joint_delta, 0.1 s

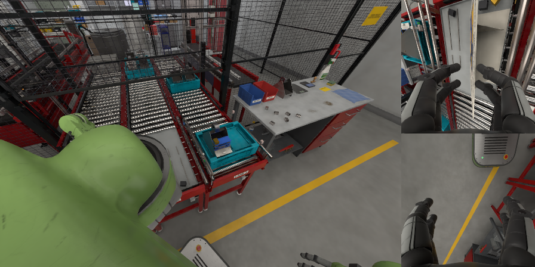R joints 19 -34 56 95 109 161 0, 354 -291 198, 0 0 -100, 0 100 0, 126, tips 18 -74 147, 18 74 147, -18 74 147, -18 -74 147. L joints 95 27 48 28 139 159 -1, 147 696 283, 44 -22 -87, -77 40 -49, 29, tips 18 23 147, 18 -22 146, -18 -22 147, -18 22 146. Torso joints 838. Base. Head 43 46. Camera 89 58 887, 51 47 -72, 68 -73 0

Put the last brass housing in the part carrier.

R500501499499500499500500 L507517459519518478524501i500500500m500500500r500500500 B500500500
